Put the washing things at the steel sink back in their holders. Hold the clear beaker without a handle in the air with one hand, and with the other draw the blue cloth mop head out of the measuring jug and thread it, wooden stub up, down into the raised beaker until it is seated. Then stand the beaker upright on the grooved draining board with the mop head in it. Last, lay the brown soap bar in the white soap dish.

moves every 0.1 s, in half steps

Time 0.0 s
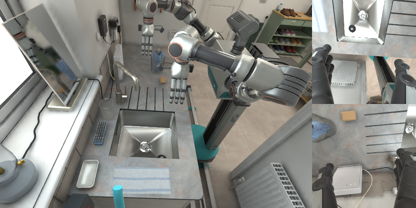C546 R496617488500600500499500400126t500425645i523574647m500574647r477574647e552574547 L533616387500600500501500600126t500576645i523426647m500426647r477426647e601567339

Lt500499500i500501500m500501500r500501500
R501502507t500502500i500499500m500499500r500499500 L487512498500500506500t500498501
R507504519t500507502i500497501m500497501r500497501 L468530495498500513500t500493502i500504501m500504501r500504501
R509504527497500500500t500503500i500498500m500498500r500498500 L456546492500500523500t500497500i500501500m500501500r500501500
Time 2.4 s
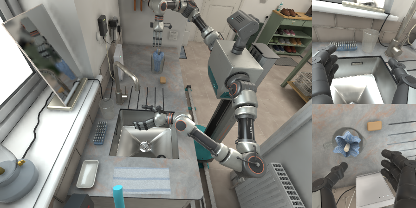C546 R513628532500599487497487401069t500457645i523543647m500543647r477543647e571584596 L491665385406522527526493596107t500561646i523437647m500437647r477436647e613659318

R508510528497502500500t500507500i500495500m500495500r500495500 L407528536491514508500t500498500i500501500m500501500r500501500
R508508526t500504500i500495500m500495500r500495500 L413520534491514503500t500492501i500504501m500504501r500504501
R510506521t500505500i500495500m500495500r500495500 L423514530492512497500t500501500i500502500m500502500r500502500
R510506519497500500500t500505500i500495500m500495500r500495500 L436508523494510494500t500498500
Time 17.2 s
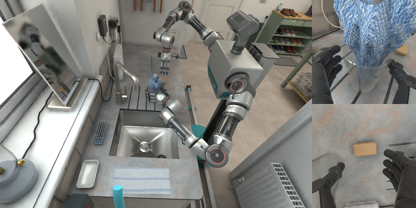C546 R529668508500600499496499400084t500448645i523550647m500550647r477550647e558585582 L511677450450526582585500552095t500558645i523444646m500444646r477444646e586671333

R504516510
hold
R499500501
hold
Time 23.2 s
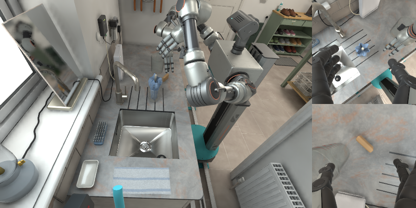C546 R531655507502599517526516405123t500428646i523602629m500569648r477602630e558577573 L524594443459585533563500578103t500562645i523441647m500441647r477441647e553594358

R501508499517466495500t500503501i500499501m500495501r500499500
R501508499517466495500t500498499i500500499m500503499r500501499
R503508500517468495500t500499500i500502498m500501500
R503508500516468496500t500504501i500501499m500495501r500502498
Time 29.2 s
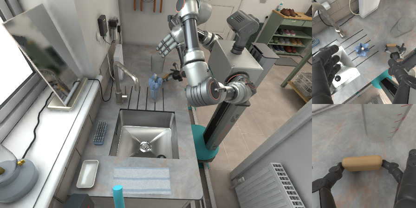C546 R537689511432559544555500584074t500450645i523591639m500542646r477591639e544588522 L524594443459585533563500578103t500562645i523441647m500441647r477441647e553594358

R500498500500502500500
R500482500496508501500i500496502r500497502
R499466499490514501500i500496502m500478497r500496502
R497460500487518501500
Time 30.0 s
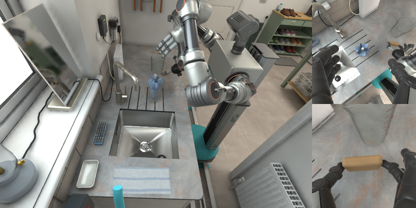C546 R536676510443566549573514567074t500450645i523580644m500542647r477582643e548578535 L524594443459585533563500578103t500562645i523441647m500441647r477441647e553595358

R493466498482524501500
R492468500482524501500r500497501
R492470500482526501500
R490472498482526501500r500497501
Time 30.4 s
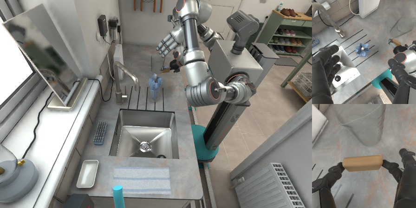C546 R535669510452573549584523549074t500451645i523578645m500543647r477579645e551575544 L525594443459585533563500578103t500562645i523441647m500441647r477441647e553595358

R490472498482526501500
R490472498480526502500
R490474498480526502500
R490476498480528502500e512492530
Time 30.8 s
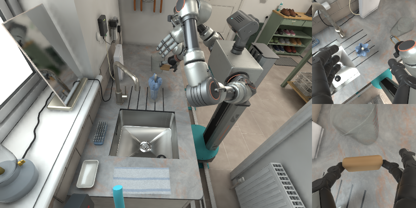C546 R533663510460579546591530528074t500451645i523578645m500543647r477578645e553574553 L524594443459585533563500578103t500562645i523441647m500441647r477441647e553595358

R490476498480528502500
R490474498479528501500
R489474497479528501500
R489474497479528501500
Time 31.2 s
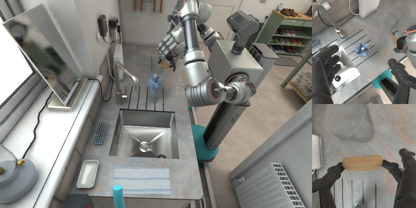C546 R530658509469586541594533502074t500451645i523578645m500543647r477578645e555574560 L524594443459585533563500578103t500562645i523441647m500441647r477441647e553595358

R489472497479528501500
R486468497479528501500
R486468497479528501500
R486468497477530502500
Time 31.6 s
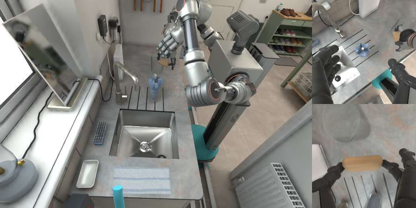C546 R528651508476592532592532476074t500451645i523578645m500543647r477578645e557574566 L524594443459585533563500578103t500562645i523441647m500441647r477441647e553595358

R485468495477530502500
R486466494479530501500
R486464494479530501500
R485462495477528500500
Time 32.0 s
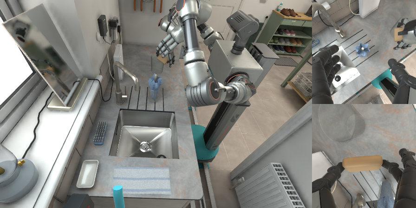C546 R525644507482596521583527451074t500451645i523578645m500543647r477578645e560574572 L524594443459585533563500578103t500562645i523441647m500441647r477441647e553595358

R485460495477528500500
R483460494477530500500e514494517
R483460494477532502500
R483458491477530502500
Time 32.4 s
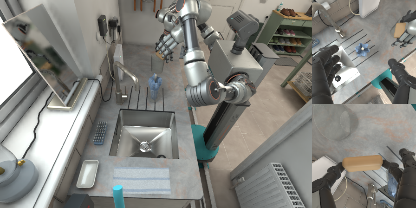C546 R521635505484598508569517430074t500451645i523578645m500543647r477578645e563574576 L524594443459585533563500578103t500562645i523441647m500441647r477441647e553594358

R483458491477528500500
R483460494479528498500
R485462493480528500500
R487468493483524500500
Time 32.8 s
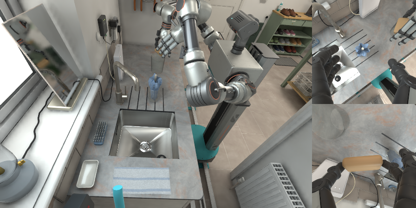C546 R518626503486599496552504415074t500451645i523578645m500543647r477578645e564574579 L524594443459585533563500578103t500562645i523441647m500441647r477441647e553594358

R490474496487518501500
R494484497493510501500
hold
hold
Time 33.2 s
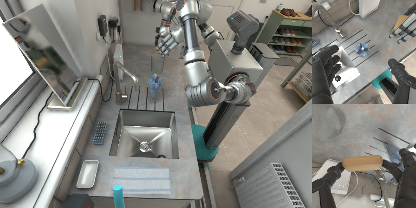C546 R517623503485599492547500412074t500451645i523578645m500543647r477578645e565574580 L524594443459585533563500578103t500562645i523441647m500441647r477441647e553594358

hold
B500502501
B500508504
B500517509
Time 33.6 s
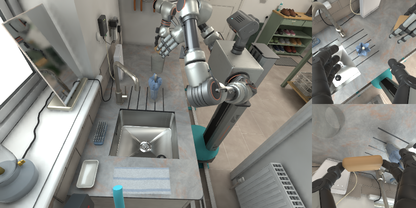C546 R516624500485599492548500412074t500451645i523578645m500543647r477578645e564574578 L525594441459585532562500578103t500562645i523441647m500441647r477441647e554594356

B500526514
B500534518
B501542522
B502549525
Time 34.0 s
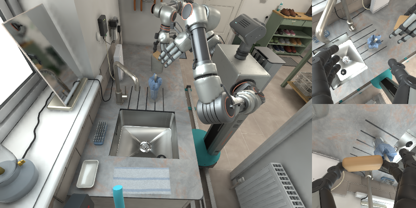C546 R515624476486599491553500415074t500451645i523578645m500543647r477578645e559574560 L526594417457585530557500582103t500562645i523441647m500441647r477441647e560594337

B503554528
B504559531
B506563534
B508566536
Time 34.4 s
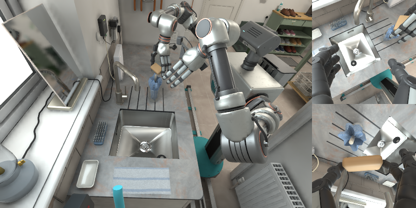C546 R513623437486599490561500421074t500451645i523578645m500543647r477578645e549574526 L530594380454585526549500587103t500562645i523441647m500441647r477441647e571594304

B510567537
B512567537
B513566536
B515563535
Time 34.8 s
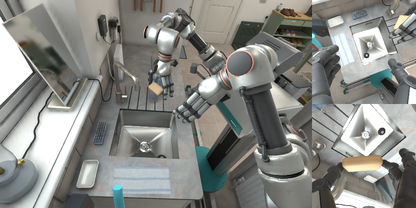C546 R512624392488599489569500428074t500451645i523578645m500543647r477578645e539574485 L536594337451585521539500592103t500562645i523441647m500441647r477441647e585595267

B516560534
B516556533
B516551530
B516544527
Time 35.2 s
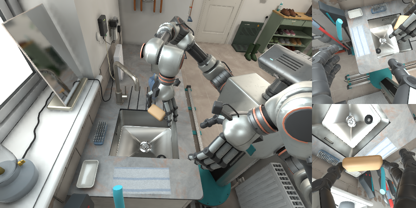C546 R513624354489599488576501435074t500451645i523578645m500543647r477578645e531574448 L542594302450585516530500595103t500562645i523441647m500441647r477441647e599595236

B515538523
B512532519
B510525515
B507517511
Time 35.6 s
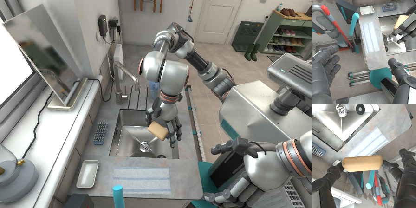C546 R514624333489599487579501439074t500451645i523578645m500543647r477578645e527574426 L546594283449585513525500597103t500562645i523441647m500441647r477441647e607595218

B504509506
hold
hold
hold
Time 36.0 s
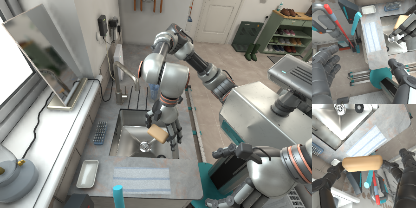C546 R514624332490599487580500440074t500451645i523578645m500543647r477578645e526574422 L546594282449585513524500597103t500562645i523441647m500441647r477441647e608595216

hold
hold
hold
hold
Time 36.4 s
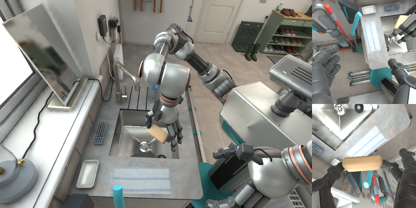C546 R514624331490599487580500440074t500451645i523578645m500543647r477578645e526574422 L546594281449585513524500597103t500562645i523441647m500441647r477441647e608594216

hold
hold
hold
R476514492499510501500
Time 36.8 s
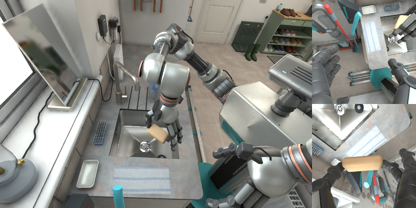C546 R514624332489599487579500439074t500451645i523578645m500543647r477578645e526574422 L547594281449585513524500597103t500562645i523441647m500441647r477441647e608594216

R451530486499520501500
R431544483499526504500
R420552480497532506500
R417552477496534507500
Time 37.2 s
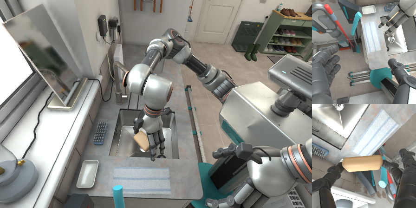C546 R498634328484598488564501423074t500451645i523578645m500543647r477578645e523577417 L546594281449585513524500597103t500562645i523441647m500441647r477441647e608594216

R416554479497534508500
R414556477498534510500
R416558476497534511500
R417558477496534513500
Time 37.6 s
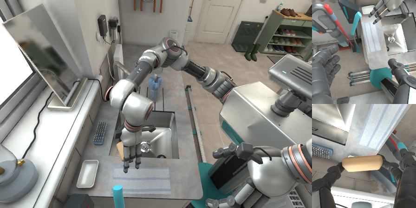C546 R480646323475597492543503410074t500451645i523578645m500543647r477578645e519583408 L546594281449585513524500597103t500562645i523441647m500441647r477441647e608594216

R417558477496534513500e490524452
R417558477494534514500e491528448
R421556476494532514500e491534448
R430552479496528513500
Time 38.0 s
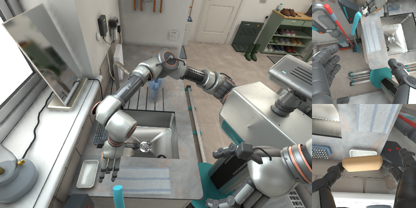C546 R462658318466594496519503402074t500451645i523578645m500543647r477578645e516590396 L546594281449585513524500597103t500562645i523441647m500441647r477441647e608595216

R438546482494526511500
R451538486494520511500
R463528491496514510500
R480514494497508506500
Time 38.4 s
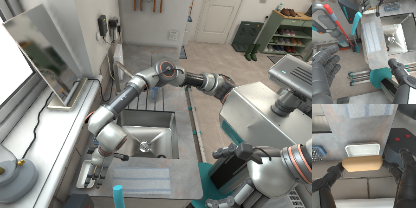C546 R452666316460592498505500400074t500451645i523578645m500543647r477578645e515597388 L546594281449585513524500597103t500562645i523441647m500441647r477441647e608594216

hold
hold
hold
R482518501
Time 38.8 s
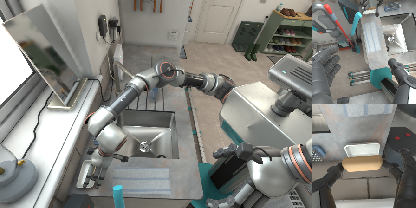C546 R451666315459591498504500400074t500451645i523578645m500543647r477578645e515597388 L547594281449585513524500597103t500562645i523441647m500441647r477441647e608594216

R463538502500500503500
R455550502e488554487
R455550502500498503500
R465548504
